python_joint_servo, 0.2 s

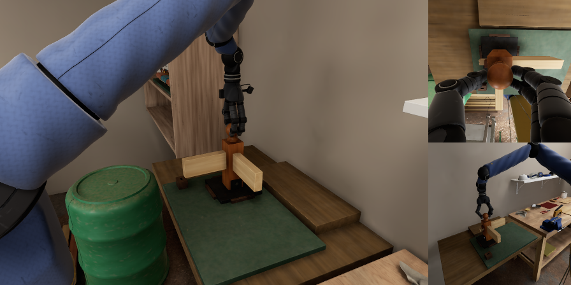R joints 126 9 -126 90 -61 35 -78, 815 27 263, -1 -1 -100, -40 -92 1, 44, tips 0 -35 177, 15 32 178, -15 32 178. Torso joints 720. Base. Camera 104 -659 606, 62 69 -38, 74 -68 -2
arm.servo_j([2.197, 0.157, -2.195, 1.569, -1.072, 0.617, -1.358])
arm.gripper.move(0.044)
arm.move_thumb(0.000, -0.035, 0.177)
arm.move_index(0.015, 0.032, 0.178)
arm.move_middle(-0.015, 0.032, 0.178)
torso.move(0.720)
base.move(0.000, 0.000, 0.000)

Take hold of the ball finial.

arm.servo_j([2.162, 0.175, -2.137, 1.555, -1.149, 0.588, -0.949])
arm.gripper.move(0.029)
arm.move_thumb(0.000, -0.023, 0.174)
arm.move_index(0.015, 0.024, 0.176)
arm.move_middle(-0.015, 0.025, 0.176)
